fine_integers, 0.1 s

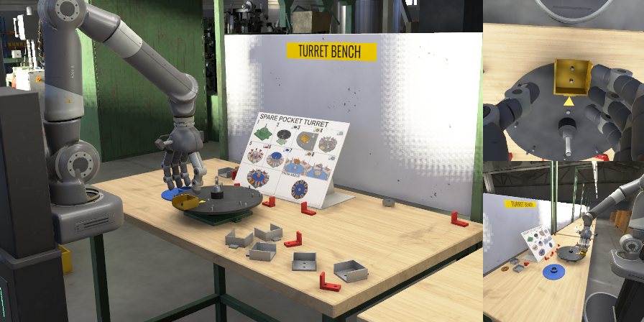R 390 -53 992, 1 1 -100, 1 100 1, 64, tips 0 -44 176, 30 43 178, 0 43 178, -30 43 178. Base. Camera -564 -1423 1450, 63 74 -23, 76 -65 -3
39000,-5297,99226,82,31300,145,6417,0,-4425,17594,3034,4283,17826,0,4322,17818,-3034,4272,17800,0,0,0

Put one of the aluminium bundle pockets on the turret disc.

39314,-10119,99774,471,31383,177,6614,0,-4533,17597,3034,4328,17831,0,4367,17822,-3034,4362,17801,13,0,5
